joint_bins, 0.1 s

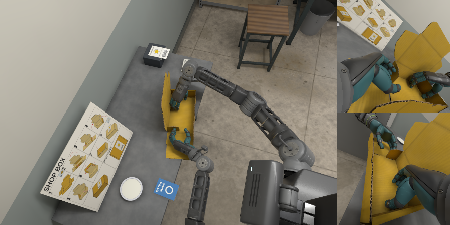R joints 48 50 -21 64 87 -96 -73, 580 -453 817, 2 0 -100, 30 95 1, 58, tips 17 10 124, 21 83 126, 4 83 125, -13 83 121. L joints 53 -3 -81 86 161 57 -28, 529 -286 847, 36 -88 -29, -93 -37 -4, 40, tips 15 -20 124, 21 -76 125, 4 -75 125, -12 -75 122. Torso joints 184. Base. Camera 347 133 1973, 22 -40 -89, -94 -34 -8

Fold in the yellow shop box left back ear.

128 128 128 128 128 128 128 115 128 128 128 128 128 128 128 128 128 128 128 128 131 117 129 114 130 132 122 106 128 128 128 128 128 128 128 128 128 128 128 128 127 128 128 128
